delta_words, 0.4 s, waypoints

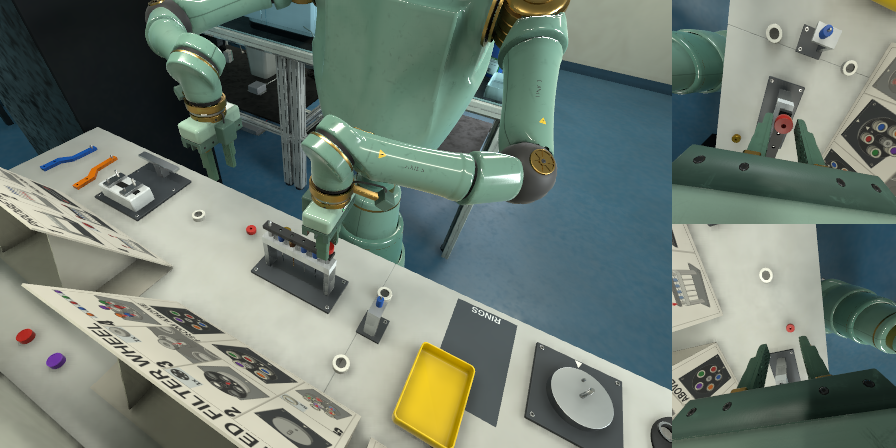R -213 452 575, 1 100 0, 49 -1 87, 42. L 11 487 404, -1 100 -1, -41 -1 -91, 31. Base. Camera 642, 4 73 69, 100 -5 0

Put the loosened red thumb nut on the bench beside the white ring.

R right 0 L near 1 ccw 12 close 31 B500500500
